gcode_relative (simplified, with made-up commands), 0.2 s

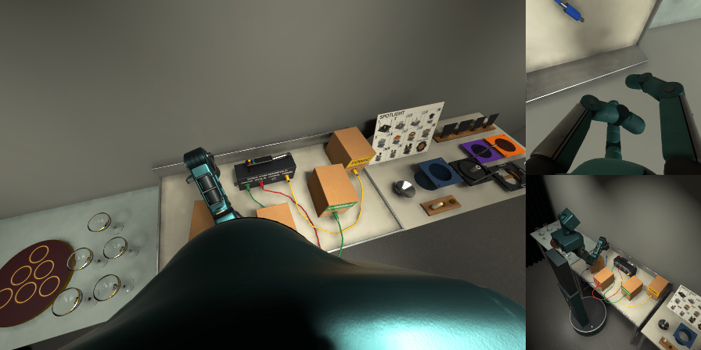R 550 180 1052, 50 50 -71, 23 72 66, 40, tips 0 30 106, 24 14 153, -24 14 152. Base. Camera 101 -14 1709, 50 -11 -86, -20 -98 0

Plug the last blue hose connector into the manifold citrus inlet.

G91 G1 X0.0 Y0.0 Z0.0 A0.0 B0.0 C0.0 S40.1
M100 (base) 26.0 0.0 0.0
